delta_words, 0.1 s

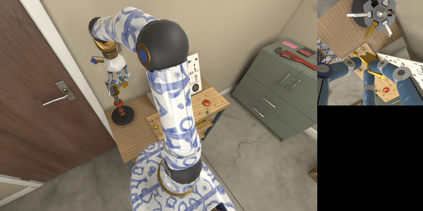R -181 481 504, 6 99 9, 56 -11 82, 10, tips 0 -24 146, 7 2 147, -8 2 147. Base. Head -29 54. Camera 867, 0 81 58, 100 0 0

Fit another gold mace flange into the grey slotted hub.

R left 51 up 23 near 11 cw 14 open 5t500500500i482498490m520498490 B500500500 E500500
